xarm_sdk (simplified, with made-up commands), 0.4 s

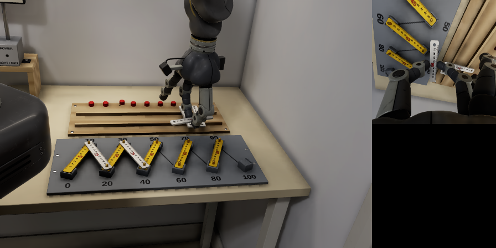R 607 -89 73, 1 2 -100, 58 81 3, 14, tips 0 -21 176, 30 111 168, 0 16 178, -30 111 168. Camera -144 -406 520, 79 35 -50, 45 -89 10
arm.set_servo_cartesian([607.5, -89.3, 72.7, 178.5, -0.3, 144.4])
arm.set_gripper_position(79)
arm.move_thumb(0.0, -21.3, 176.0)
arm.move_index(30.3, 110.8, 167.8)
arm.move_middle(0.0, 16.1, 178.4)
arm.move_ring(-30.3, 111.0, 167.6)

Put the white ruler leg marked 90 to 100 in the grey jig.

arm.set_servo_cartesian([602.7, -146.3, 70.3, 178.8, 0.0, 108.9])
arm.set_gripper_position(2)
arm.move_thumb(0.0, -17.9, 175.0)
arm.move_index(30.3, 111.5, 167.1)
arm.move_middle(0.0, 10.2, 176.5)
arm.move_ring(-30.3, 111.5, 167.0)
